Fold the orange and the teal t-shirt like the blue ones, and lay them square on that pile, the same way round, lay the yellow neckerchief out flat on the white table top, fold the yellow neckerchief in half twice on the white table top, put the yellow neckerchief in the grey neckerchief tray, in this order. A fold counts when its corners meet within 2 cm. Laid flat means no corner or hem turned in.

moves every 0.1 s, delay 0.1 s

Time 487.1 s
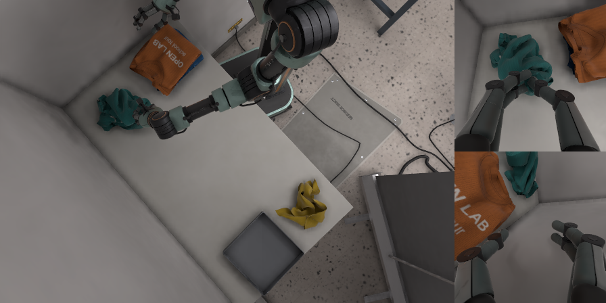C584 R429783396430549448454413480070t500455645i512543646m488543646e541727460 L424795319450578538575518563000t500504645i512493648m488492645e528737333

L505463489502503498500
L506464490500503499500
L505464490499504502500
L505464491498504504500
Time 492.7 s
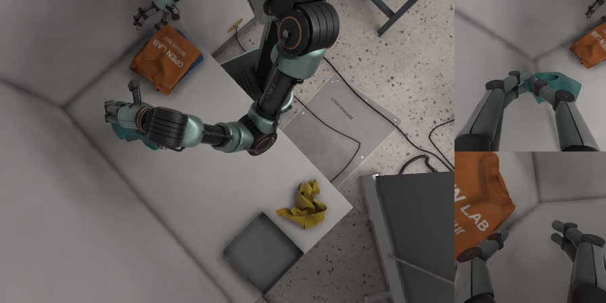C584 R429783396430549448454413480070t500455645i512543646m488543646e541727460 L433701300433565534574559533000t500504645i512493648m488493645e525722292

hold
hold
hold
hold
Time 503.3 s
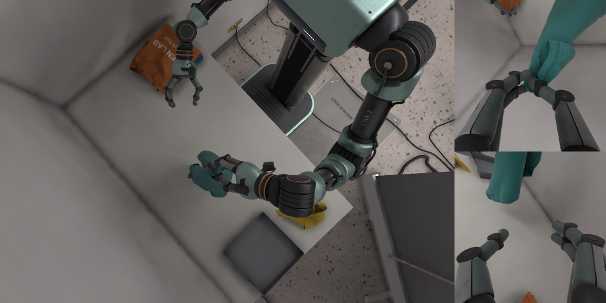C584 R465778323494543410413453484070t500455645i512543646m488543646e528736426 L495702260427564525514549414000t500503645i512494648m488493645e589724265

R502498495497499492500 L503502505487513505500
R502498495497499492500 L503502505488513505500
R502499495496498492500 L503502504488513506500
R502499495496498492500 L503502504488513506500
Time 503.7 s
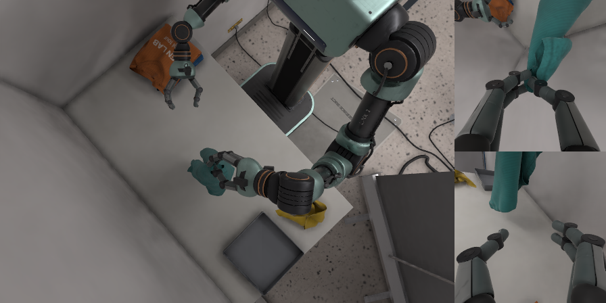C584 R465777321500539408408463485070t500455645i512543646m488543646e525736425 L495702262428564527494533406000t500503645i512494648m488493645e588725267

R502498495496499492500 L503502504487513506500
R503498495496499492500 L503502504487513506500
R502498495496499492500 L503502504487513506500
R502498495497499492500 L503501504488513506500
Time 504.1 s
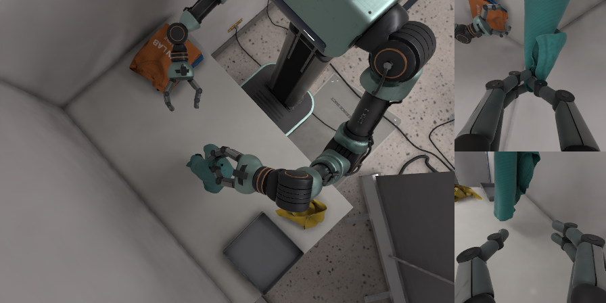C584 R465776320506533406405473485070t500455645i512543646m488543646e522737424 L494702265428563529474515405000t500503645i512494648m488493645e587726269

R502499495497499492500 L503501504488512506500
R502499495496498492500 L503502504488512506500
R502498495496498492500 L503503504488513506500
R502498495496499492500 L503502504487513506500
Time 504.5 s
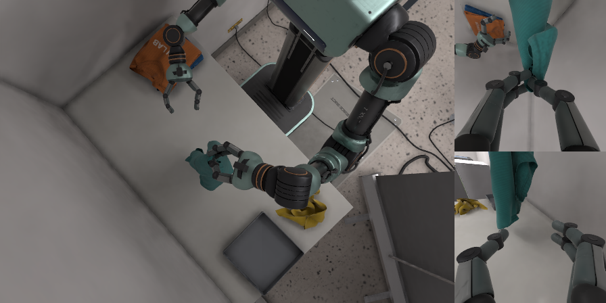C584 R465775318511527404403484484070t500455645i512543646m488543646e519737422 L494702267428562531457496410000t500503645i512494648m488493645e586726270

R503499495496499492500 L503502504487513506500
R502499495497499493500 L503502504488512506500
R502499496497499494500 L503502502490510506500
R502498496498499495500 L503501501492508505500
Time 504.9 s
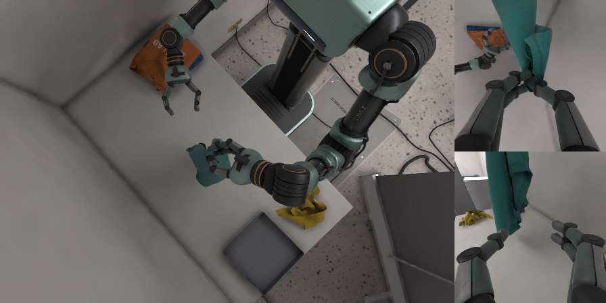C584 R465775316515521403402495483070t500455645i512543646m488543646e517738420 L494702270429562533443477422000t500503645i512494648m488493645e584727272

R503500498498499496500 L504501500494506503500
R503500498 L504501500496504502500
R503501499500500499500
hold
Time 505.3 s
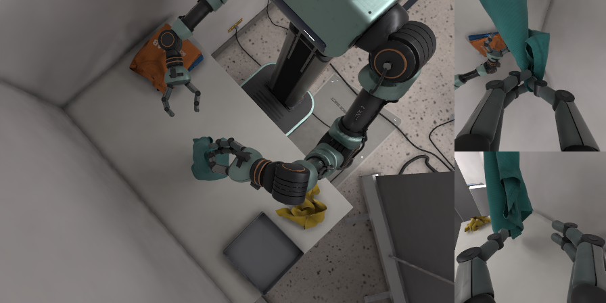C584 R465774315517517403402500482070t500455645i512543646m488543646e515738418 L494702271429562534437467429000t500503645i512494648m488493645e583728273

hold
hold
hold
hold
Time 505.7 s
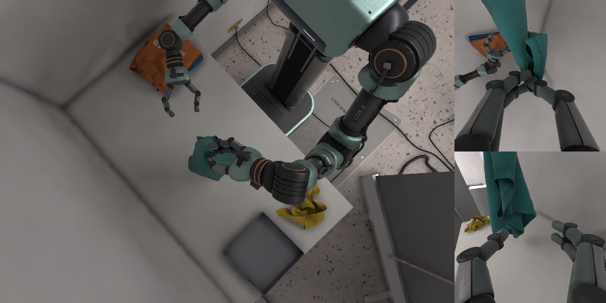C584 R466774315517517403402500483070t500455645i512543646m488543646e516738418 L494702271429562534437467430000t500503645i512494648m488493645e583728273

L504502496
R503501498 L506502495
L507502494
R503501498
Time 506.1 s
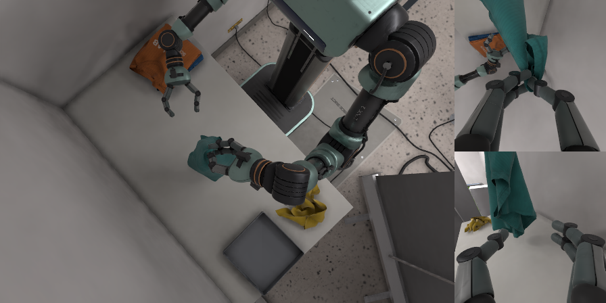C584 R466774315517517403402500483070t500455645i512543646m488543646e516738418 L494702271429562534437467430000t500503645i512494648m488493645e584728272

hold
hold
L503501498
hold
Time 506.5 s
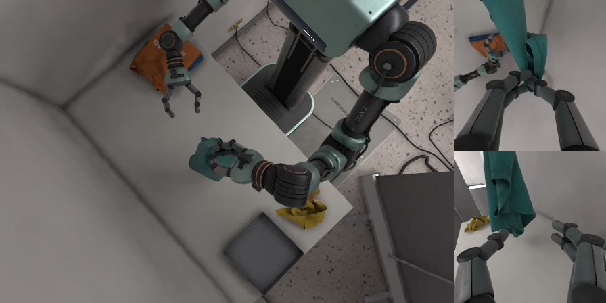C584 R466774315517517403402500483070t500455645i512543646m488543646e516738418 L494703270429562534437467430000t500503645i512494648m488493645e585727272

hold
hold
hold
hold
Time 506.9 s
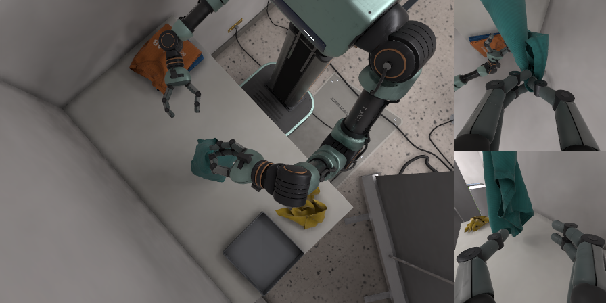C584 R466774315517517403402500483070t500455645i512543646m488543646e516738418 L494702270429562534437467430000t500503645i512494648m488493645e585727271

hold
hold
hold
hold
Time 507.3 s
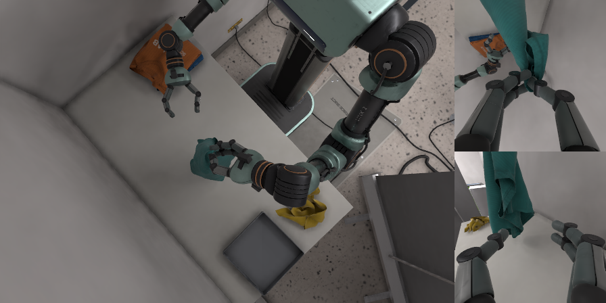C584 R466774315517517403402500483070t500455645i512543646m488543646e516738418 L494702270429562534437467430000t500503645i512494648m488493645e585727271

hold
hold
hold
hold
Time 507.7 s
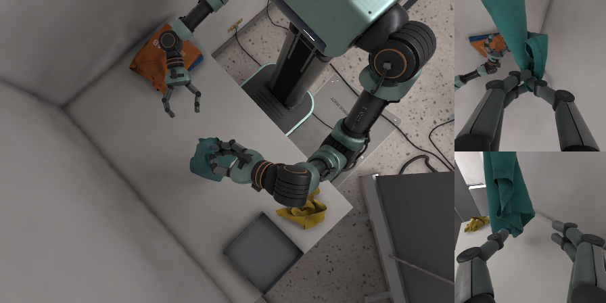C584 R466774315517517403402500483070t500455645i512543646m488543646e516738418 L494702270429562534437467430000t500503645i512494648m488493645e585727271

hold
hold
hold
hold
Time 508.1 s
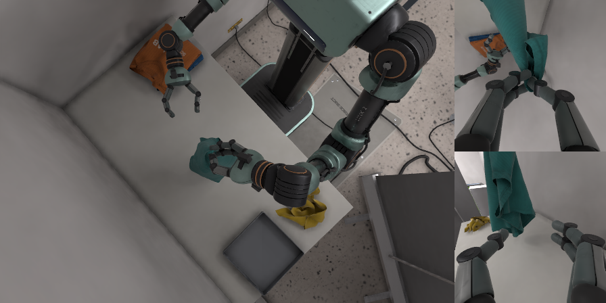C584 R466774315517517403402500483070t500455645i512543646m488543646e516738418 L494702270429562534437467430000t500503645i512494648m488493645e585727271

hold
hold
hold
hold
hold
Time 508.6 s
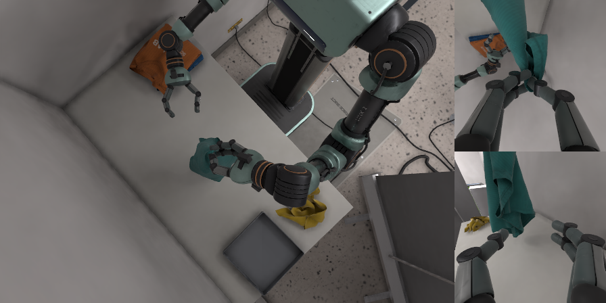C584 R466774315517517403402500483070t500455645i512543646m488543646e516738418 L494702270429562534437467430000t500503645i512494648m488493645e585727271

hold
hold
hold
hold
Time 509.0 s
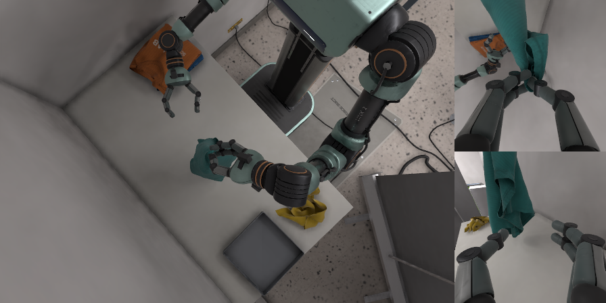C584 R466774315517517403402500483070t500455645i512543646m488543646e516738418 L494702270429562534437467430000t500503645i512494648m488493645e585727271

hold
hold
hold
hold
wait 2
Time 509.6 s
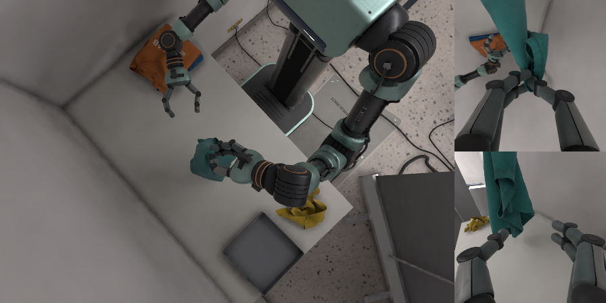C584 R466774315517517403402500483070t500455645i512543646m488543646e516738418 L494702270429562534437467430000t500503645i512494648m488493645e585727271

hold
hold
hold
hold
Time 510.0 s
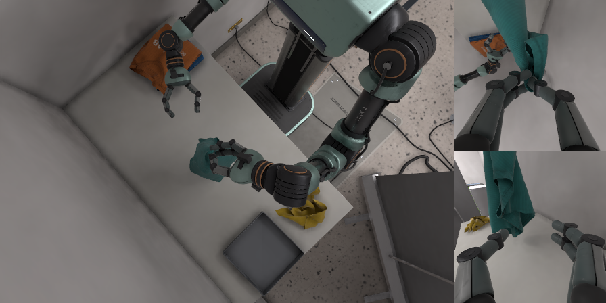C584 R466774315517517403402500483070t500455645i512543646m488543646e516738418 L494702270429562534437467430000t500503645i512494648m488493645e585727271

hold
hold
hold
hold
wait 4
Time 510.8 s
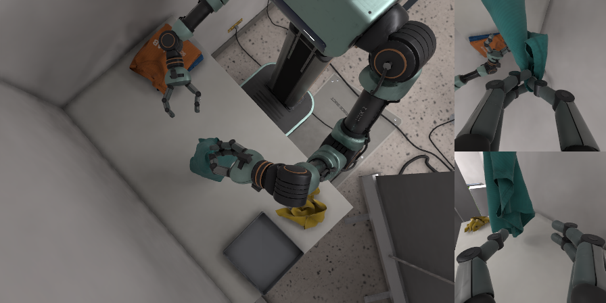C584 R466774315517517403402500483070t500455645i512543646m488543646e516738418 L494702270429562534437467430000t500503645i512494648m488493645e585727271

hold
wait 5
Rt500501500i500499500m500499500
R501500498500499500500t500505500i500495500m500495500
R499500496500498500500
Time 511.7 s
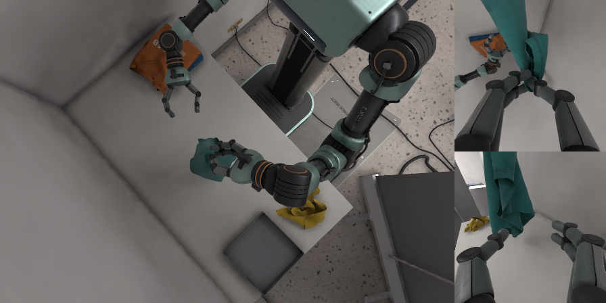C584 R466774315517517403402500482070t500456645i512542646m488543646e516738418 L494702270429562534437467430000t500503645i512494648m488493645e585727271

R495499492501497501500t500501500i500499500m500499500
R492498488501495501500t500508500i500494500m500494500
R491497483501493500500t500501500i500499500m500499500
R489497478502491500500t500507499i500494500m500494500
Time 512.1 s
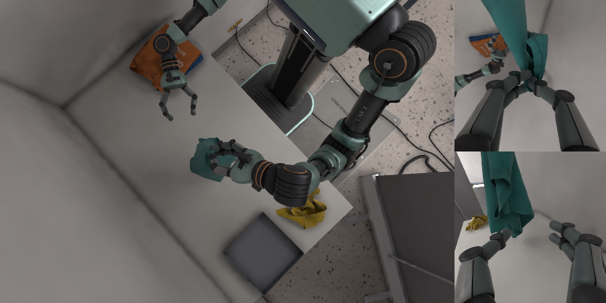C584 R463774311523518404403500477059t500461646i512538646m488538647e512739414 L494702270429562534437467430000t500503645i512494648m488493645e585727271

R490498476503490501500t500498500i500501500m500501500
R492499475503489501500
R496500474502489501500
R499500473502489501500
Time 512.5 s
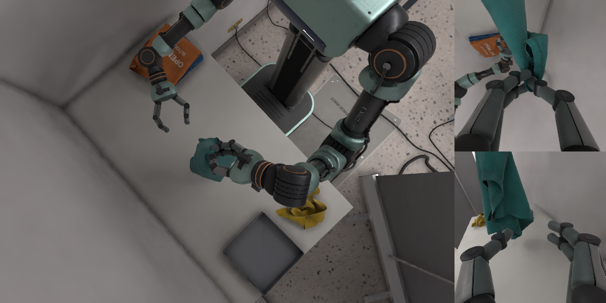C584 R459773301536521409407500463058t500462645i512537646m488537647e501738402 L494702270429562534437467430000t500503645i512494648m488493645e585727271

R503502474502491501500
R505503474502492501500
R508505476502493501500
R510504476502493501500
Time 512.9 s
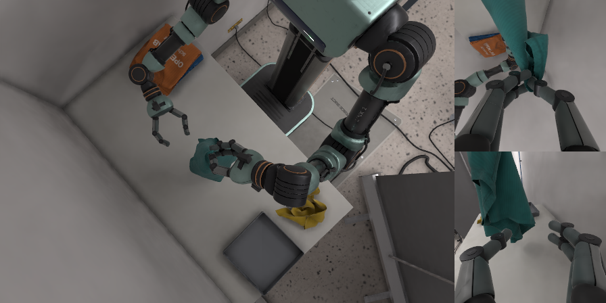C584 R460774290547523415413500451060t500461646i512537646m488538646e493735388 L494703270429562534437467430000t500503645i512494648m488493645e585727271

R510504480502494501500
R509503484501495501500
R507503490501497501500
R506502494
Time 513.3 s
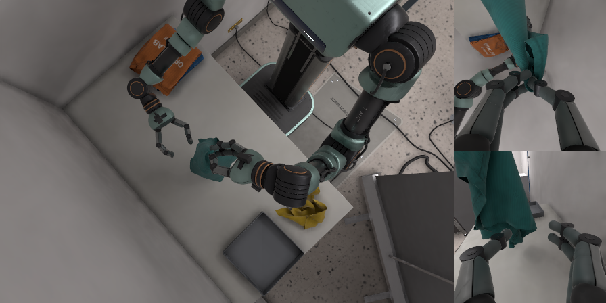C584 R463775283554525419417500445060t500461646i512537646m488538646e489731378 L494703270429562534437467430000t500503645i512494648m488493645e585727271

hold
hold
hold
hold
hold
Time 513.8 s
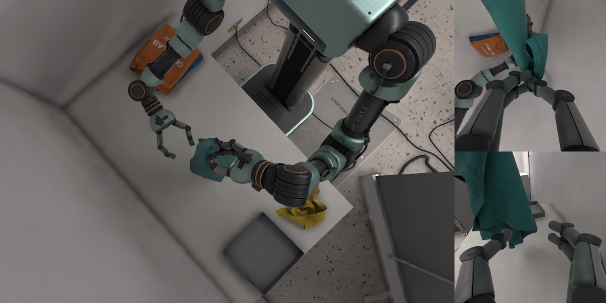C584 R464776282554526420417500444060t500461646i512537646m488538646e489730376 L494702270429562534437467430000t500503645i512494648m488493645e585727272

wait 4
R501500500
hold
R502500500
hold
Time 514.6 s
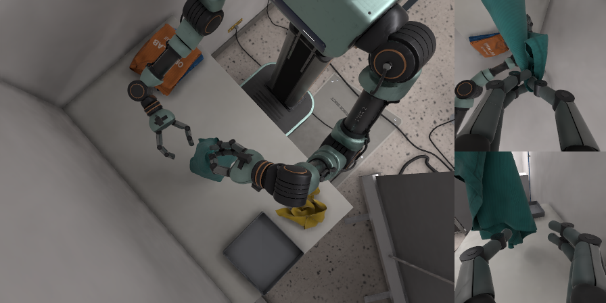C584 R463776282554526420417500444060t500461646i512537646m488538646e489730376 L494703270429562534437467430000t500503645i512494648m488493645e585727271

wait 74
R503501499500499500500
R504501498
R507502495
R510504493500499500500
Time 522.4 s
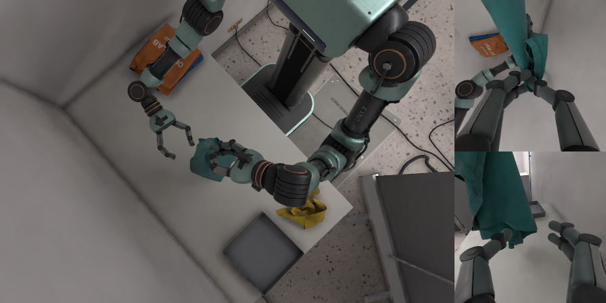C584 R464776282555525420417500444060t500461646i512537646m488538646e489730375 L494702270429562534437467430000t500503645i512494648m488493645e585727271

R513505490500498500500
R514506488499498500500
R515506486499498500500
R515507487500498500500
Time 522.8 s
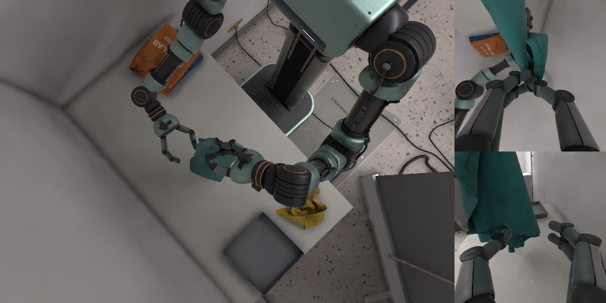C584 R468778278556525421419500442060t500461646i512537646m488538646e489728372 L494702270429562534437467430000t500503645i512494648m488493645e585727271

R514506487500498500500
R514507488500498500500
R513505489500498500500
R511504491
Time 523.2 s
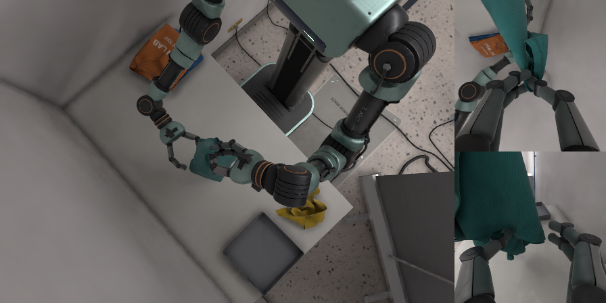C584 R473781272559524423420500440060t500461646i512537646m488538646e487724365 L494703270429562534437467430000t500503645i512494648m488493645e585727272

R507503494
R505502497
R504500499500499500500
hold
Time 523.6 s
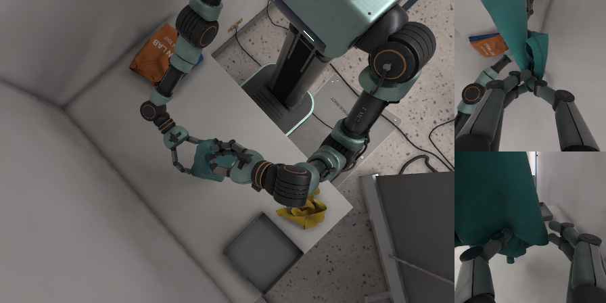C584 R476782269559524423421500439060t500461646i512537646m488538646e485721361 L494703270429562534437467430000t500503645i512494648m488493645e585727272

R502500500
hold
hold
hold
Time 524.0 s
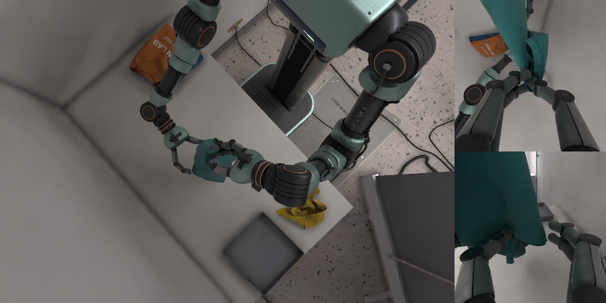C584 R476782269560524424421500438060t500461646i512537646m488538646e484719360 L494702270429562534437467430000t500503645i512494648m488493645e585727272

hold
hold
hold
hold
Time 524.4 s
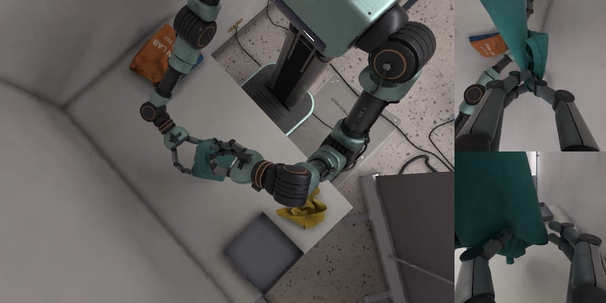C584 R476782269560524424421500438060t500461646i512537646m488538646e484719360 L494702270429562534437467430000t500503645i512494648m488493645e585727272

hold
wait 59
L503502499
R502499500 L503502500
R502498500 L503502502
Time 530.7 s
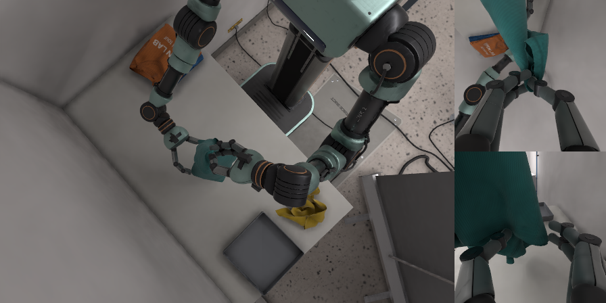C584 R476782269560524424421500438060t500461646i512537646m488538646e484719360 L494703270429562534437467430000t500503645i512494648m488493645e585727272

R502498500 L502503503
R502498500 L502503503
R501498500 L501502503
R502498500 L501502503
